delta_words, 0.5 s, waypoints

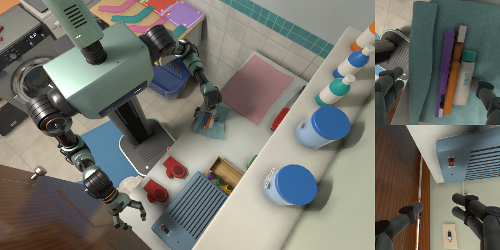R -208 939 -44, 49 64 -59, 76 0 64, 45, tips 0 -32 145, 12 31 146, -12 30 146. L 107 1148 504, -6 100 2, 95 6 -30, 107, tips 0 62 148, 12 -62 149, -12 -62 149. Base. Camera 2033, 0 93 37, 100 0 0

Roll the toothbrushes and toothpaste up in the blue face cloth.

R right 0 open 1t500500500i500500500m500501500 L left 3 down 2 away 1 tipnear 1 tipright 1 close 10t500493499i500506500m500506500 B501500500
